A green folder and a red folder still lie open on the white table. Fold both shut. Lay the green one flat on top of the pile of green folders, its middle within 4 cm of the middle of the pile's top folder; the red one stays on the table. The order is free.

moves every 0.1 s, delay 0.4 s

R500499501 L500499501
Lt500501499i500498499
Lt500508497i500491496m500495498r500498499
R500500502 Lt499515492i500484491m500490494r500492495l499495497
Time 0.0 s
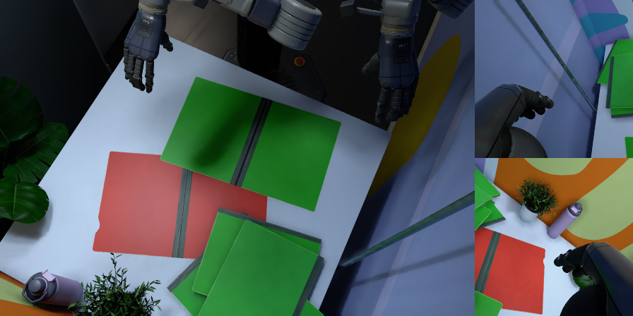C571 R457741386502600495461496408096t515488623i521606624m504606625r487607622l472604602e532713398 L573722360492599493483506598096t515512623i521394624m504394625r487393622l472396602e624722425

Lt501520487i500478485m500481487r500485490l499489492
Lt502517486m500481486r500483488l498482484
Lt500510491i500490490l499486487
L500500502t499506494i500495494m500493494r500492494
Lr500494495l499496495
hold
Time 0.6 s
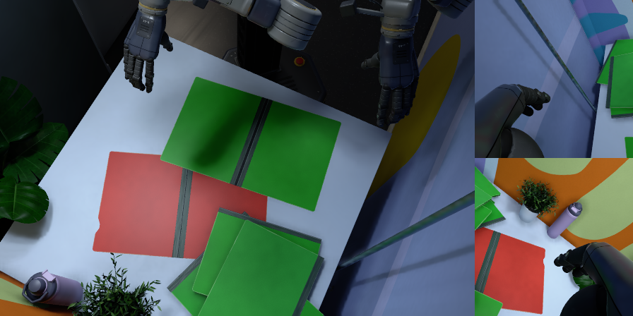C571 R457741387502600495461496408096t515488623i521606624m504606625r487607622l472604602e532713398 L573722360492599493483506598096t515526616i521381618m504384619r487386617l471391599e624721424

R500496501 L500496501
R500490501e501492500 L500490501e500491500
R500482501e501483500 L500482502e501483500
R500476502e501479500 L500476502l500498498e500478500
R500474502e500479500 L500474502e498477500
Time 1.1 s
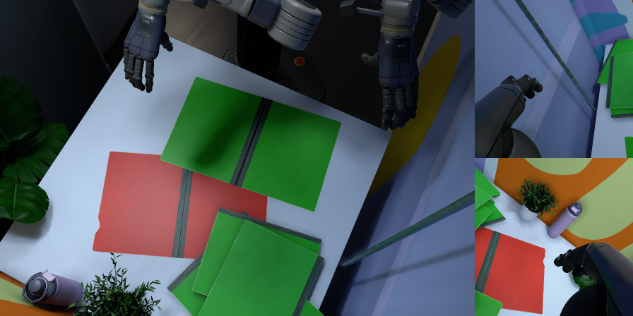C571 R457741387502600495461496408096t515488623i521606624m504606625r487607622l472604602e532713398 L573722360492599493483506598096t515536607i521370607m504370608r487371606l470377586e624722424

R500476501e501480500 L500476502e499479500
R500481501e502481500 L500481501e501482500
R500487501e503485500 L501488501e502486500
L501495501
hold
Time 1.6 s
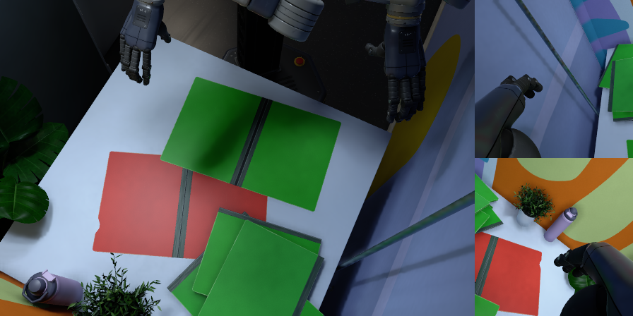C571 R457731386502600495461496408096t515488623i521606624m504606625r487607622l472604602e532704398 L573712360492599493483506598096t515536606i521370607m504369608r487369605l469375584e623712425

hold
R500499502
hold
Rt500505501i500495501m500494500r500494500l500496502 L499501502
R497499500499501502500t500512501i500488501m500488500r500488500l500491505 L496506502500501500500
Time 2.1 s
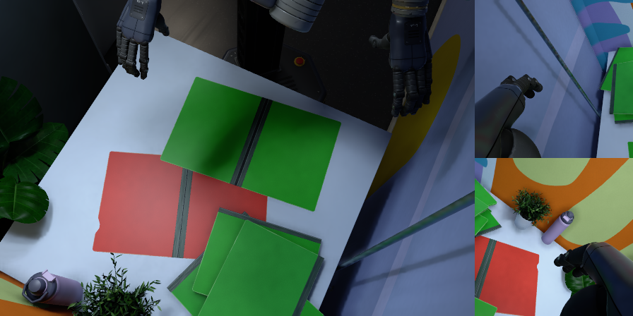C571 R457725386502600495461496408096t515488623i521606624m504606625r487607622l472604602e532698398 L573707360492599493483506598096t515536606i521370607m504369608r487369605l469375583e624706425

R493499498499503505500t500511501i500487501m500488500r500488500l500492504 L492515502500503500500
R488500497499505508500t500513500i500488500m500488500r500488500l500494503 L487526503500505499500
R483501495498507510500t500511500i500490500m500488500r500489500l501492503 L482536503501506499500
R478501493498509513500t500507500i500498500m500498500r500494500 L478542504501507499500e499524496
R474501492498511516500t500501500i500500499m500499500r500499500 L475546504501508499500e499525497
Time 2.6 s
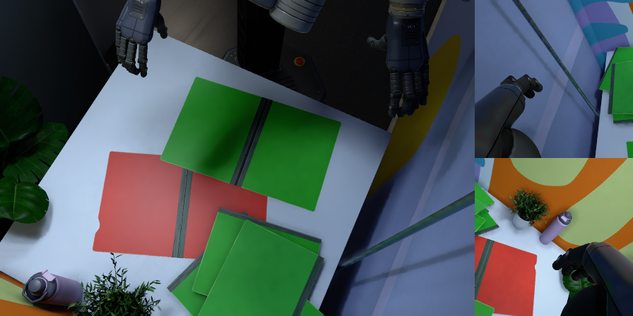C571 R456725386501600495460495408092t515493624i521600626m504601625r488601622l472600604e532698398 L572708360492599493484506598096t515536606i521370607m504369608r487369605l469375583e624707424

R472501491497511518500t500504500i500498500m500499500r500498500l500496500 L475548504501508499500
R471502491496511518500t501516499i500490500m500493499 L475548505501508499500
R471503491496511518500t500502500i500497500m500496500 L475547505501508499500
R470503492495511518500e499545500 L475547504500508499500e492525499
R469504492494510518500e496545503 L475547504500508499500e493524499
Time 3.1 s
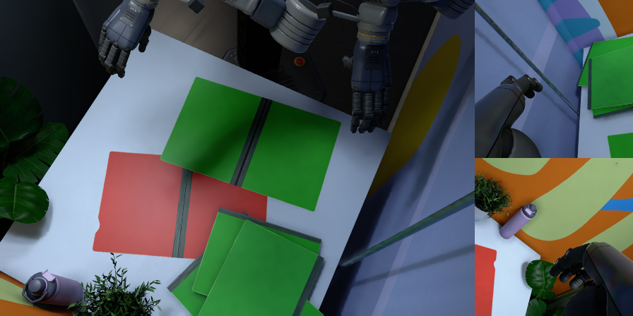C571 R443725382475597493448481417066t515507624i521588625m504589625r488587622l473589609e533710395 L560731362493600496497504600096t515536606i521370607m504369608r487369605l469375583e624719422

R468504492493510519500e492548504 L475547505501508499500e491523501
R468505493492509519500 L475548505501508499500e490524501
R467507494491507518500 L475548504501508499500e488523501
R466509496489506517500 L476547504501508499500e487522501
R466510497487505517500 L475547504500508499500e486522502
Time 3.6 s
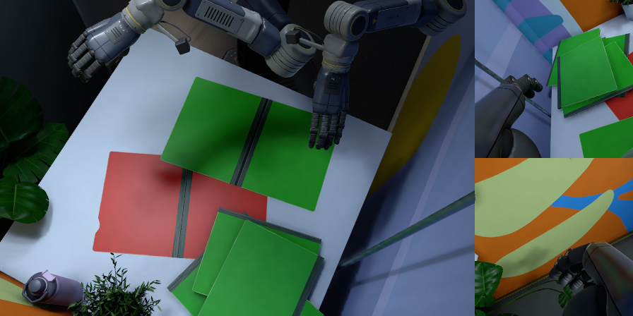C571 R426727377445584494443458429058t515511624i521584625m504584625r488585622l473586609e532734394 L548755363495600498511503599096t515536606i521370607m504369608r487369605l469375583e620734422

R466512500486502516500 L475547504500508499500e485520502
R468514504485499513500 L476547504500508499500e484518502
R471517509485496509500 L476547504500508499500e481518502
R475520514485493506500 L476547505501508499500e480517503
R481522518485490501500 L476547505501508499500e478516503
